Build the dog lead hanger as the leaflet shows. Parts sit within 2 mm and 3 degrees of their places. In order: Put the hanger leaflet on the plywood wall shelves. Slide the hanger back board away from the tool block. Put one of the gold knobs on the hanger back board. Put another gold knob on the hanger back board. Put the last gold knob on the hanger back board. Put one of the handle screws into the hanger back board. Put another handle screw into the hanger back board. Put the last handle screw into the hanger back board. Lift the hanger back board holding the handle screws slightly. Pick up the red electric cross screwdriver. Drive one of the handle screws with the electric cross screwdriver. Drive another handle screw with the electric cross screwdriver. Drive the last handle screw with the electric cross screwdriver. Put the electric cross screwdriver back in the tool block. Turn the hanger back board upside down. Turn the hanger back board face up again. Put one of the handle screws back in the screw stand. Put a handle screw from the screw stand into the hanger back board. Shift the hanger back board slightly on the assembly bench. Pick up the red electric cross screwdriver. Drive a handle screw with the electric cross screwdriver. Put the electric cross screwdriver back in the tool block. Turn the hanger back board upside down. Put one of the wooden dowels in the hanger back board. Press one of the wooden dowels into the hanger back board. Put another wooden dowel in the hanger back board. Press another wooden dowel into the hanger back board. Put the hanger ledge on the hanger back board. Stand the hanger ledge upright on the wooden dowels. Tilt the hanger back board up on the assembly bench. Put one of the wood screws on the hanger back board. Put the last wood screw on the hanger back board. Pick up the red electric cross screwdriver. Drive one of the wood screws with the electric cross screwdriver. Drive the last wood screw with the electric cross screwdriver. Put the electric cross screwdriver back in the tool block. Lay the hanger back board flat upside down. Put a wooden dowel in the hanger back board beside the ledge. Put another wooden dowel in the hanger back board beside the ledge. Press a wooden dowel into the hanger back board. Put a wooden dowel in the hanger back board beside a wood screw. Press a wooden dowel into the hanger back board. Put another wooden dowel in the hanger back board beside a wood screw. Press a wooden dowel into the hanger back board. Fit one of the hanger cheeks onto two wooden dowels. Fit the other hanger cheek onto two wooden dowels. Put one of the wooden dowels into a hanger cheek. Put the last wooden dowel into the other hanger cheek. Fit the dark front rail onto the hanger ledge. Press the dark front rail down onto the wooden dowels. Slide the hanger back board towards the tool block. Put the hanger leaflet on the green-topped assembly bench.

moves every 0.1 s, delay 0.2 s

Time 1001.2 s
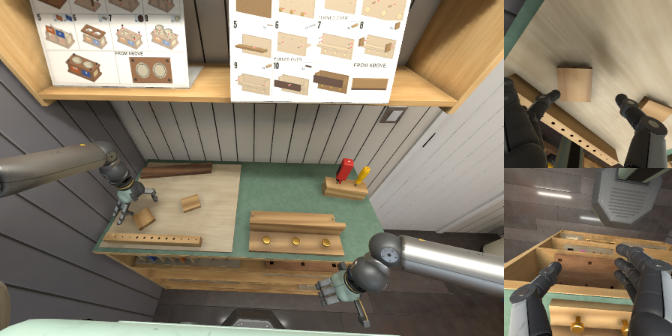C547 R571684276500600500401500485083t500449645i523550647m500549647r477550647e635582253 L378673353500600500575500567086t500553645i523397629m500449647r477402633e375560291 E502547

L493514499r500496496
L500508499
L500502498
hold
Lr500496496
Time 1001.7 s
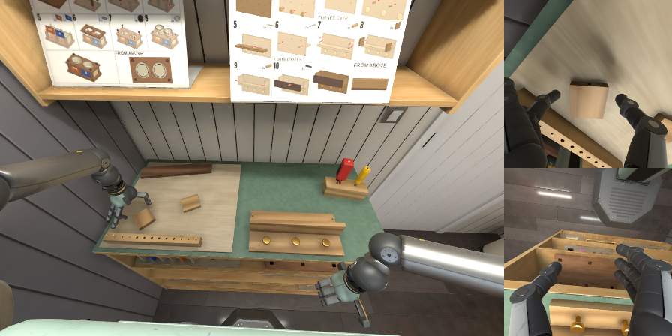C547 R571684276500600500401500485083t500449645i523550647m500549647r477550647e635582253 L370679352500600500573500568086t500553645i523397629m500449647r477402633e375564291 E502547

hold
hold
hold
L501499499r500496496
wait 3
Lr500496496
L502499499
hold
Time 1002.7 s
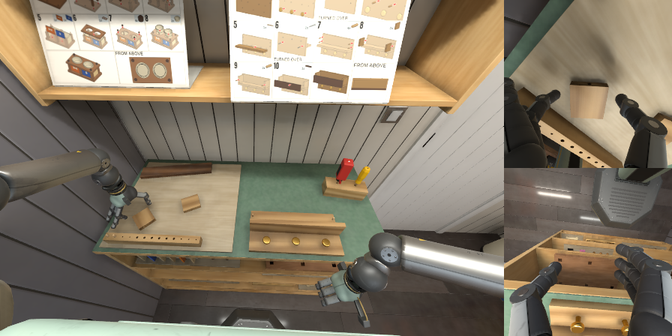C547 R571684276500600500401500485083t500449645i523550647m500549647r477550647e635582253 L370679353500600500573500568086t500553645i523397629m500449647r477403634e375564291 E502547

hold
Lr500496497
hold
L500500498
L500506499500499500500r500496496
L500512500500498500500
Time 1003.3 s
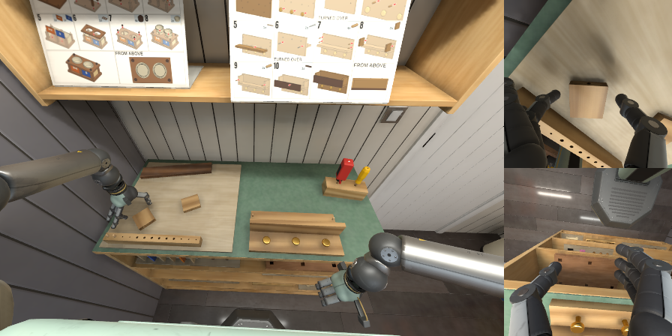C547 R571684276500600500401500485083t500449645i523550647m500549647r477550647e635582253 L371679353500600500573500568086t500553645i523397629m500449647r477401632e375564291 E502547

L500514500r500496497
L500513499r500497498
L500510499r500496497
L501508499r500499499
L500505498
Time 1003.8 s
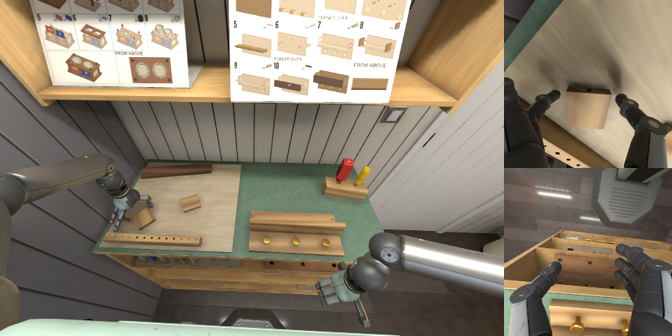C547 R571684276500600500401500485083t500449645i523550647m500549647r477550647e635582253 L370686353500600500572500569086t500553645i523397629m500449647r477398630e378568293 E502547

L500501498
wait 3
Lt500497500m500504500
Lt500495500m500505500
Lm500505500
Lm500505500
Lt500498500m500505500
Lt500498500m500505500
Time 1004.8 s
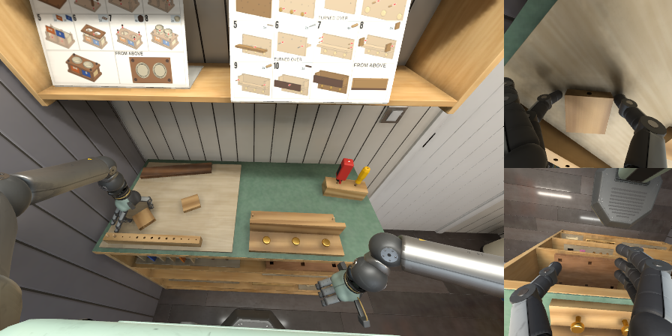C547 R571684276500600500401500485083t500449645i523550647m500549647r477550647e635582253 L370687353500600500572500569078t500549645i523397629m500453647r477398629e379570294 E502547

Lt500497500m500505500
Lt500497500m500505500
Lt500496500m500505500
Lt500501500m500501500
Lt500499500i500503502m500504500r500502502
Li500505504r500504503
Lt500497500i500506505m500505500
Lr500503503
L501498499i500505504r500505504
L501496498t500497500
L501492497i500503502r500503502
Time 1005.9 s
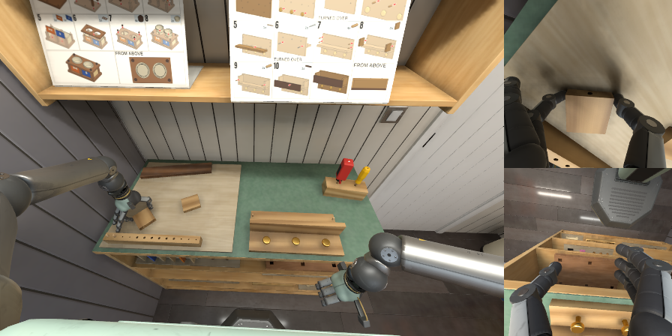C547 R571684276500600500401500485083t500449645i523550647m500549647r477550647e635582253 L370687353500600500572500569069t500547645i523403633m500460647r477402633e379570294 E502547

L502487496r500502501
L504483495
L506481494
L508481491
L510481490
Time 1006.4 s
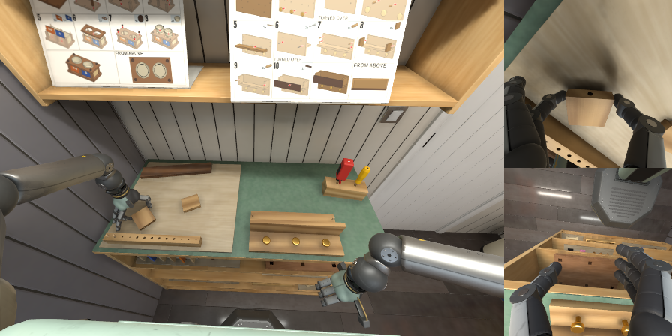C547 R571684276500600500401500485083t500449645i523550647m500549647r477550647e635582253 L371683352500600500572500570069t500547645i523407636m500460647r477407636e376566291 E502547

L511483488
L513485486
L513488485
L514490485e494492493
L514493485
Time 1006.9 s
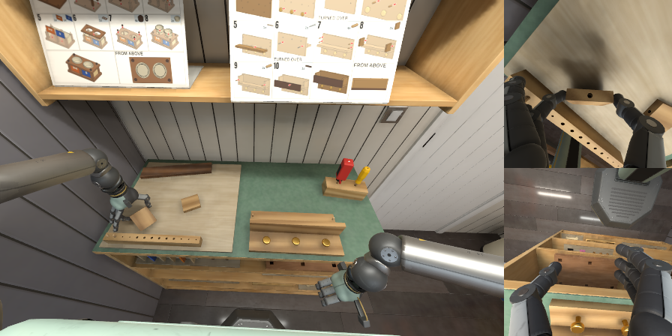C547 R571684276500600500401500485083t500449645i523550647m500549647r477550647e635582253 L376675347500600500572500570069t500547645i523407636m500460647r477407636e370560285 E502547

L514496485
L512498487
L509499490
L507500493
L505500495
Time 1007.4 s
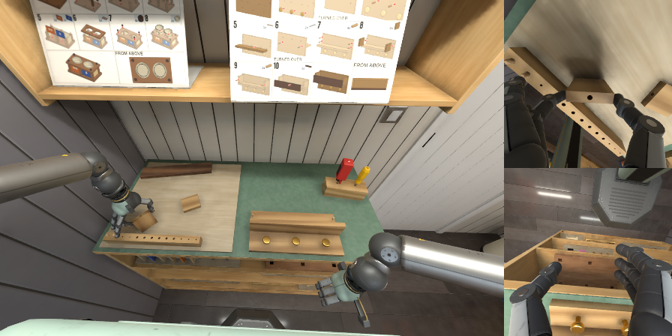C547 R571684276500600500401500485083t500449645i523550647m500549647r477550647e635582253 L384671339500600500572500570069t500547645i523407636m500460647r477407636e366558280 E502547

L502496497
L501491498
L500487499
L500487499
L500491498
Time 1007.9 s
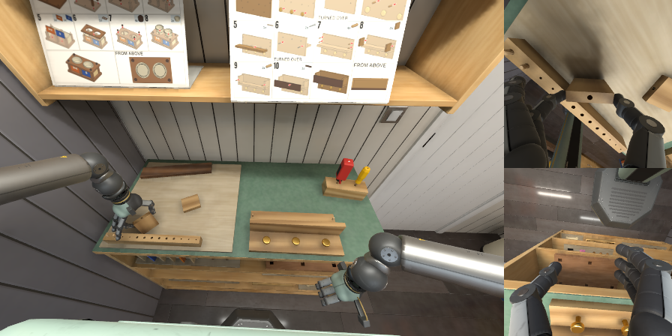C547 R571684276500600500401500485083t500449645i523550647m500549647r477550647e635582253 L386670337500600500572500570069t500547645i523407636m500460647r477407636e365557279 E502547

hold
hold
hold
L501499499
hold
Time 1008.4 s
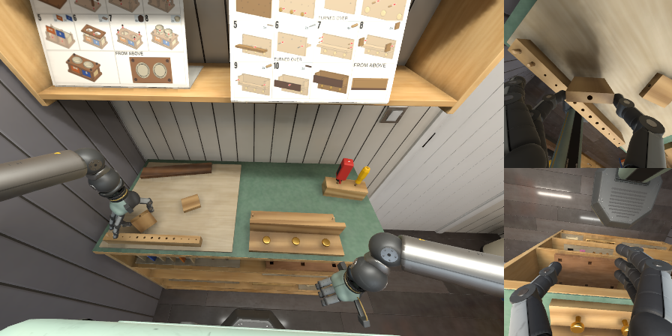C547 R571684276500600500401500485083t500449645i523550647m500549647r477550647e635582253 L385666337500600500572500570069t500547645i523407636m500460647r477407636e364556278 E502547

hold
hold
L511496501500498500500t500493500m500509499
L523494504500496500500t500488499i500504502m500517497r500504503
L536492506500494501500t500485499i500507504m500521496r500506504
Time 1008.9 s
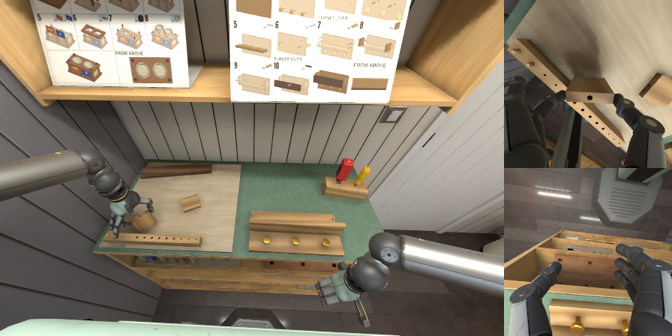C547 R571684276500600500401500485083t500449645i523550647m500549647r477550647e635582253 L386666337500600500572500570069t500547645i523407636m500460647r477407636e364556278 E502547

L545491506500493501500i500507504r500507504
L552493506501491501500t500485499i500506503m500522496r500507504
L553496505500489501500i500505503r500507504e523501530
L554498505500488501500i500505503r500506503
L554497505500489501500r500506503
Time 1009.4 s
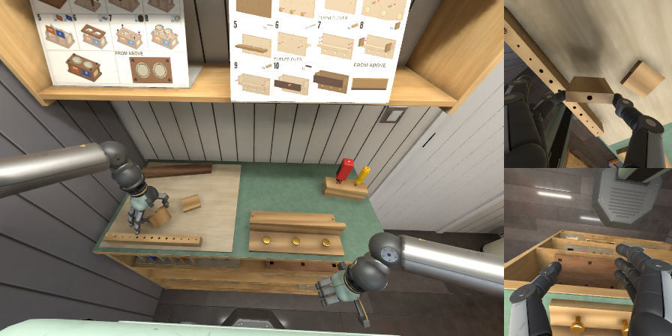C547 R571684276500600500401500485083t500449645i523550647m500549647r477550647e635582253 L405663340499600500563500578066t500545645i523414640m500461646r477414641e370557286 E502547

L556496503500489500500i500505503
L554494504501489500500
L554493504501489501500
L554493503500489501500e541501529
L555493504500489501500e543494527
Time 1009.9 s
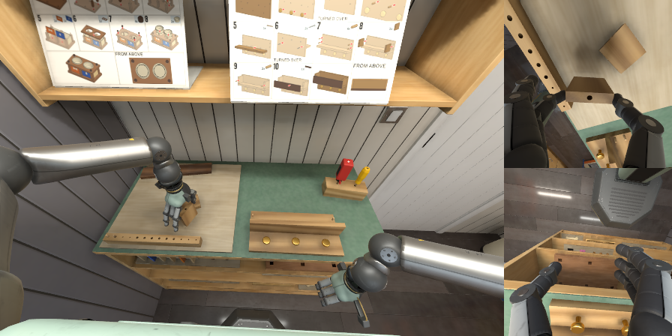C547 R571685276500600500401500485083t500449645i523550647m500549647r477550647e635582253 L435662343498600500545501589066t500545645i523421644m500461646r477421644e385559301 E502547

L555492504501489501500e548491527
L554492504501489501500e549490523
L553492503501490501500e551491520
L552492504501490500500e550493516
L552493503500490500500e553491513
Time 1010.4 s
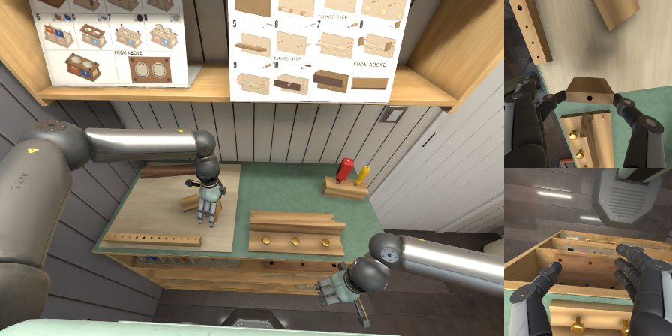C547 R571684276500600500401500485083t500449645i523550647m500549647r477550647e635582253 L464658346495600500526501597066t500545645i523422645m500461646r477421645e408556315 E502547

L546495503500491500500e549492509
L536500502501493501500e543493505
L523506500501496500500e530498503
L511509500
L503508499500499499500
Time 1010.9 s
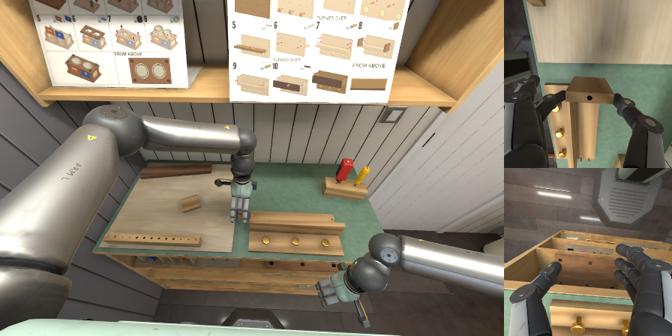C547 R571685276500600500401500485083t500449645i523550647m500549647r477550647e634582253 L490657348494600500509500600066t500545645i523422645m500461646r477421645e434552321 E502547

hold
hold
hold
hold
hold
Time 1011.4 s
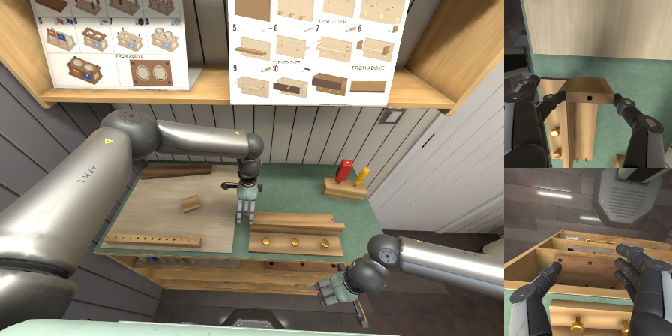C547 R571686276500600500401500485083t500449645i523550647m500549647r477550647e634583253 L493661348494600500507500600066t500545645i523422645m500461646r477421645e438554321 E502547

hold
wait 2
L499499498
Re501505501 L501500498
L507502496500500501500
L512505493499499501500
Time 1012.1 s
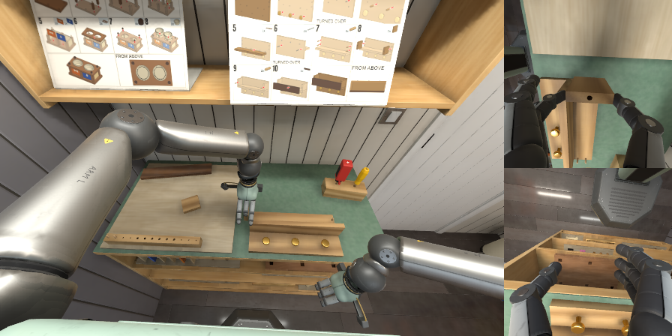C547 R571686276500600500401500485083t500449645i523550647m500549647r477550647e634583253 L493661348494600500507500600066t500545645i523422645m500461646r477421645e438554321 E502547

L513508492
L509511493
L504506496
hold
hold
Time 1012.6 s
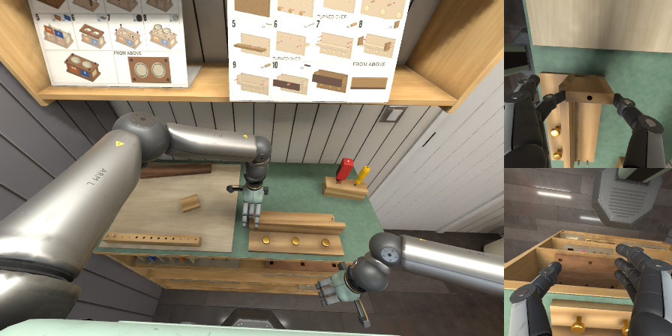C547 R571684276500600500401500485083t500449645i523550647m500549647r477550647e634582253 L498663345493600499506501600066t500545645i523422645m500461646r477421645e443556321 E502547

hold
hold
hold
hold
hold
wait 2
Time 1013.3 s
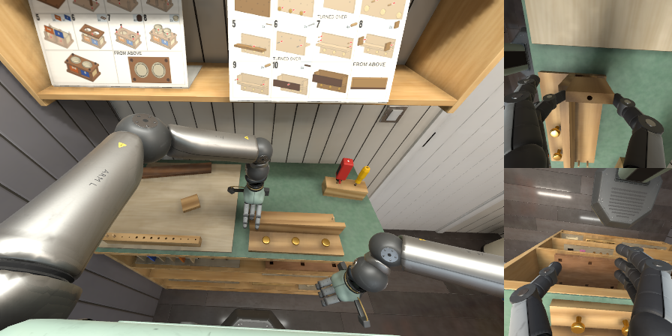C547 R571684276500600500401500485083t500449645i523550647m500549647r477550647e634582253 L499664345493600499506501600066t500545645i523422645m500461646r477421645e444557321 E502547

hold
L498499499
L497499499
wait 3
L500502499
L501503499
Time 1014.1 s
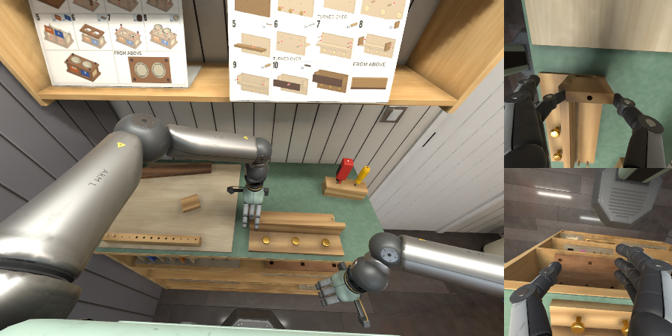C547 R571684276500600500401500485083t500449645i523550647m500549647r477550647e634582253 L498664345494600499506501600066t500545645i523422645m500461646r477421645e443557321 E502547

L500502498
hold
hold
L499499499
hold
hold
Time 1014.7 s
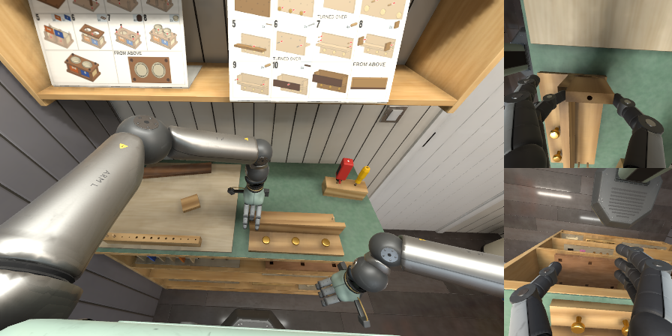C547 R571684276500600500401500485083t500449645i523550647m500549647r477550647e634582253 L499665345493600499506501600066t500545645i523422645m500461646r477421645e444558321 E502547

hold
L500499499
L501499499499501500500
hold
L499498498500500500500
hold
L499499499
hold
